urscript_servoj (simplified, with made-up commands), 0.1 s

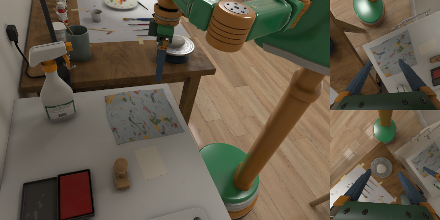R joints 123 -2 -93 71 -57 97 -106, 328 36 1016, 0 0 -100, 0 100 0, 80. L joints 98 75 -94 114 89 -94 66, 323 297 880, 1 7 -100, -46 89 6, 80. Torso joints 734. Camera 78 821 1291, 26 -66 -71, -88 -47 11
right: servoj([2.1479, -0.0363, -1.6190, 1.2384, -1.0033, 1.6919, -1.8461])
right: rq_move(0)
left: servoj([1.7054, 1.3076, -1.6476, 1.9886, 1.5583, -1.6458, 1.1534])
left: rq_move(0)
set_torso([0.734])

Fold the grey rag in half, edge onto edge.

right: servoj([2.1419, -0.0356, -1.6125, 1.2410, -1.0096, 1.6945, -1.8420])
left: servoj([1.4692, 1.2468, -1.4724, 1.9330, 1.4844, -1.6084, 1.3171])
